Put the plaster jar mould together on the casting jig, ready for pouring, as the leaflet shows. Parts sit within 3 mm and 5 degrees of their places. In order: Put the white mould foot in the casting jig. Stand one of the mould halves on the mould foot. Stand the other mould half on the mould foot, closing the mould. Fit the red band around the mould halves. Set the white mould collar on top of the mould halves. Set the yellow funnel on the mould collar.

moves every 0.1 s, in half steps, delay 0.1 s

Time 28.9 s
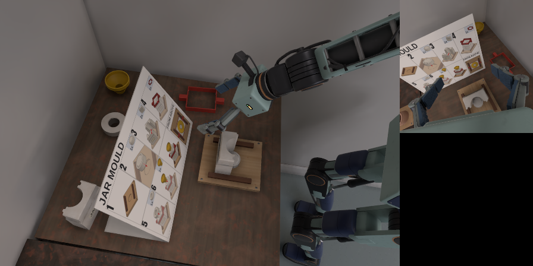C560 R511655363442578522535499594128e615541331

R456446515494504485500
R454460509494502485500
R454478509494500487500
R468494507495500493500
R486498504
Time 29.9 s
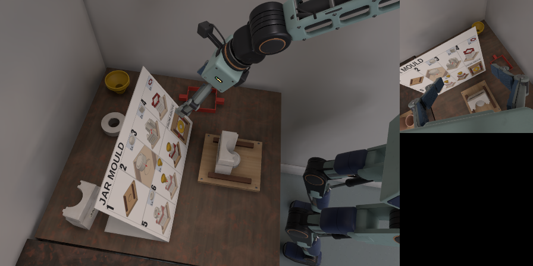C560 R498644366452586519537501593128e609544346

B530512529
R496504500501500497500 B541517540
B550520548
B553522552
B552522551
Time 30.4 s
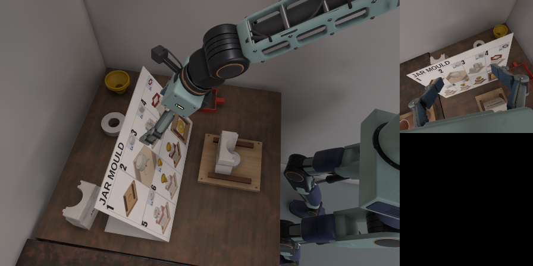C560 R470644341451586511522500597128e584544338

B547519546
B538515537
B527511527
B513505514
hold
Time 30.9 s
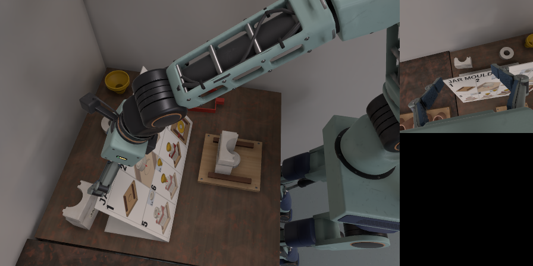C560 R451645316450587506510499599128e564544328

hold
hold
hold
hold
R484508504500496500500
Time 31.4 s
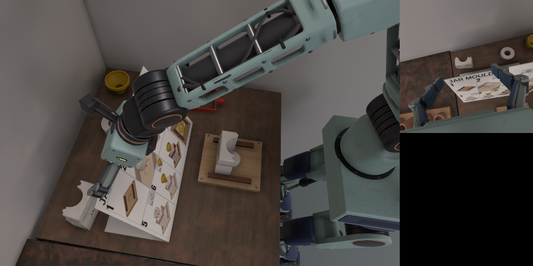C560 R452644318450586505510500599128e565544329

R465520507500490502500
R447530511500488502500
R435534515500488500500
R425540514500490498500e430554534
R420546517500492498500e425566540
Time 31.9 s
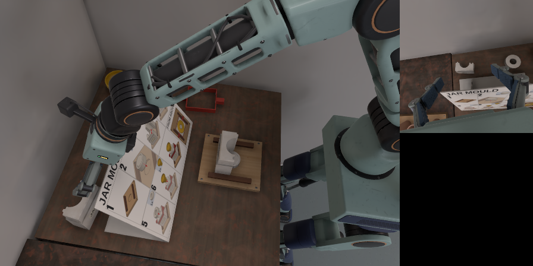C560 R437652320450587501500499600128e550553335

R418552519499496496500e422580537
R420556517497502494500e424588518
R421562514499506492500
R427568510500510488500
R449576499500514484500
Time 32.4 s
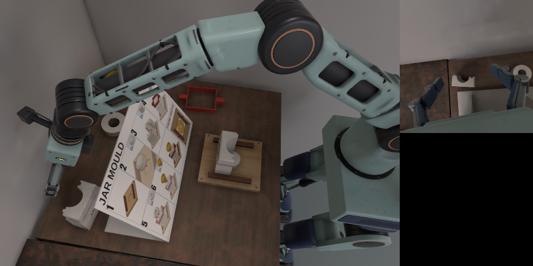C560 R415669325458591501503500600128e528581338

R476582483498516482500
R520566467497520480500
R555546458497522478500
R561532462497522478500
R552536469497520478500
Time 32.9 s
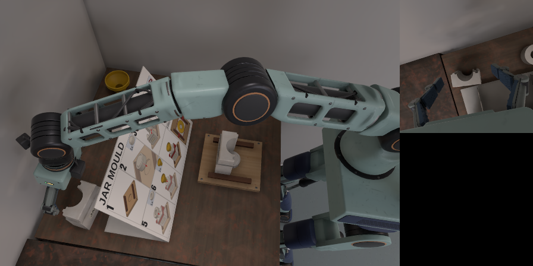C560 R420684317476597504520500598128e522598331

R532540480496512486500
R515536488497506494500
R506522497500502498500
hold
hold
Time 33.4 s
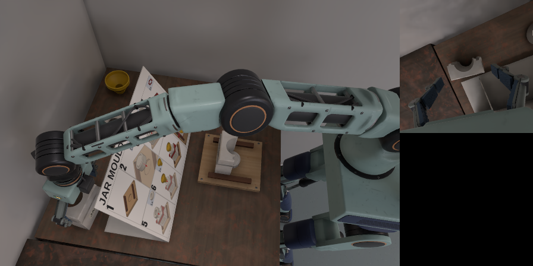C560 R426692314485599504528500596128e521602328

R500498500
R500502500
R498514500
R496528501
R496534501
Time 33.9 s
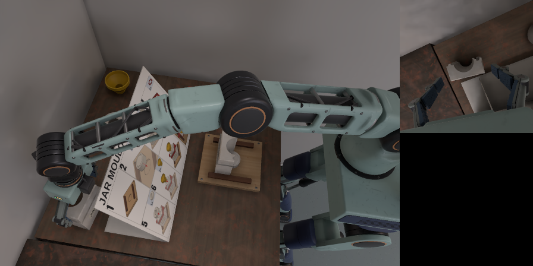C560 R426695314485599504528500596128e520604328

R496532501
R496524501
R496518501
R498508500
hold
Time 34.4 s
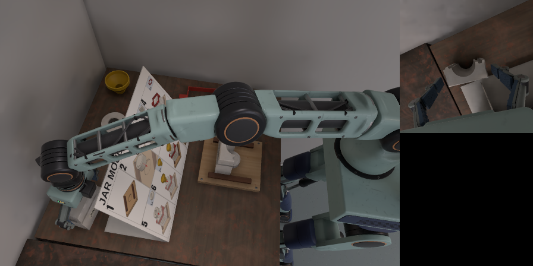C560 R425701314485599504528500596128e520610327

hold
hold
hold
R500500500500500500460
R500500500500500500460
R500502500500500500460
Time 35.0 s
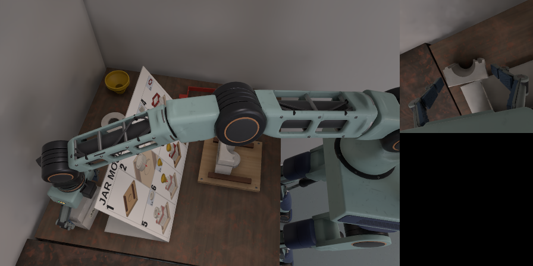C560 R425701314485599504528500596126e520609327

R500502500500500500460
R500500500500500500460
R500500500500500500490
R500490500500500500490
R500472502500500500490
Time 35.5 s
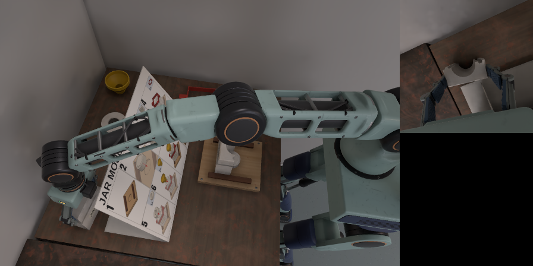C560 R425701314485599504528500596103e520609327

R499446504500498500500
R501428508500494500500
R502410514500490500500
R505402524502490500500
R507400535502492500500
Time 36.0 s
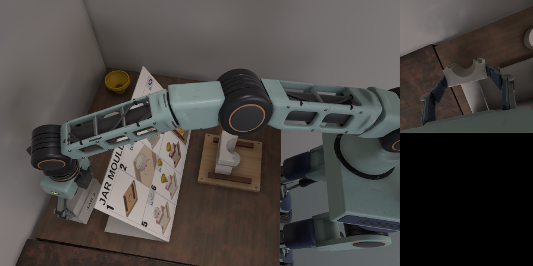C560 R425684316485599504522500597103e522598330

R510402547500494500500
R511408555500496500500
R512414563
R513420569
R516428575502502500500
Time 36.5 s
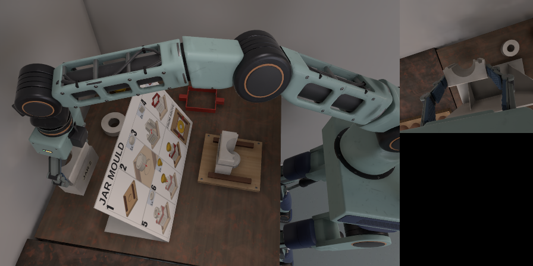C560 R428661329485599504518499598103e526586337

R519432580502504500500
R519434584502506500500
R525436583502506500500
R533438580502508500500
R543438577502508500500
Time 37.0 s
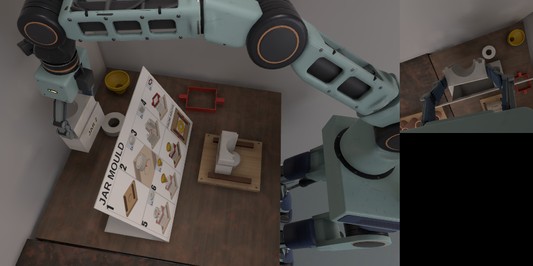C560 R433643351485599506522498598103e531577347

R554442570500508500500
R568446560502510500500
R582454544502510500500
R595466532502508500500
R602480523502508498500
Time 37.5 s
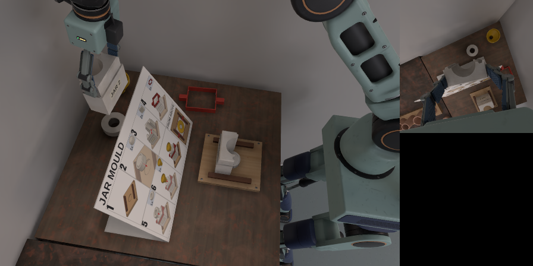C560 R452628370485599508531497595103e553554354

R606496520502508498500
R602510521502506498500
R596524528499504496500
R589538531499504496500
R581548534
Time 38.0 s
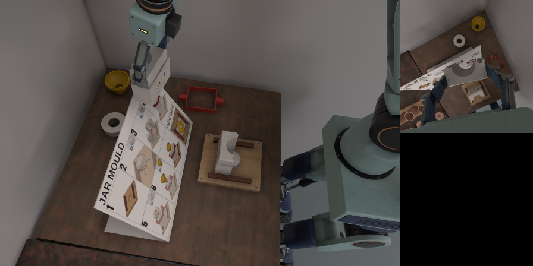C560 R479631377486599510537496593103e575540352

R566546530
R554544525
R539540519502500498500
R524526511
R511508505
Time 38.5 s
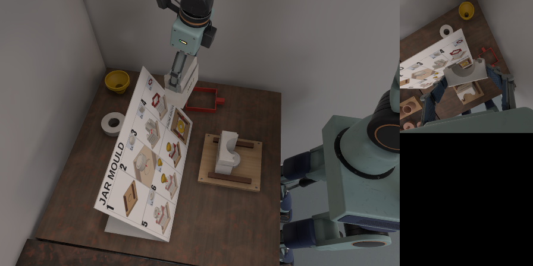C560 R494644384487599511537495593103e580538352

R502498502
hold
hold
B497502500
B490507500
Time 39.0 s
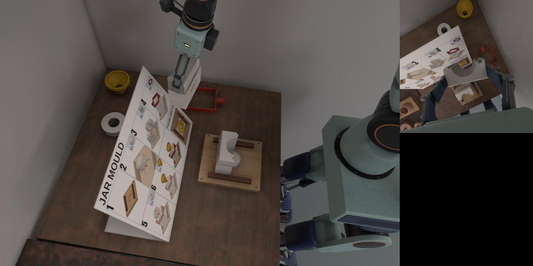C560 R495645384487599511537495593103e580538352

B479514500
B469521500
B462526500
B457530499
B454532499
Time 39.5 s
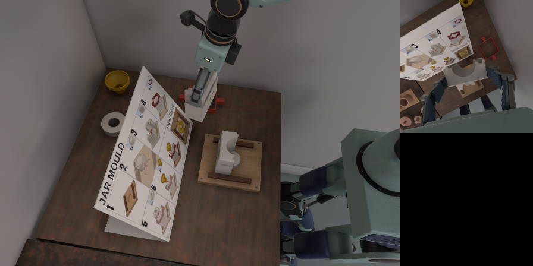C560 R511645370487599511537495593103e596538338

B454532500
B456530500
B461527500
B468522500
B477516500
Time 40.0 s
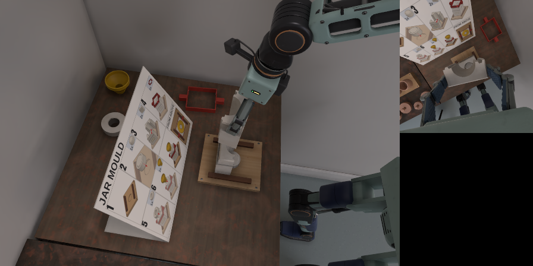C560 R530645352487599511537495593103e613538321

B488508500
hold
hold
hold
hold
